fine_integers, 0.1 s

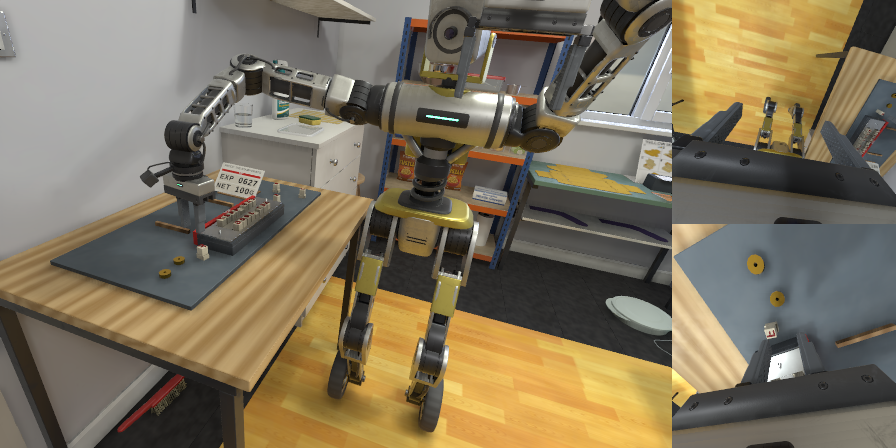R 383 -504 97, -1 0 -100, -16 -99 0, 36. L 458 83 464, 0 0 -100, 0 -100 0, 110. Base. Camera 1000 20 491, -87 -24 -43, -31 95 9
38277,-50443,9654,31281,-2470,-160,3638,45755,8338,46376,31415,4,13,11000,0,0,0

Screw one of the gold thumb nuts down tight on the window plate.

41973,-51050,8795,31273,-2939,-4,3638,45771,8322,46375,31411,2,-4,11000,26,1,2
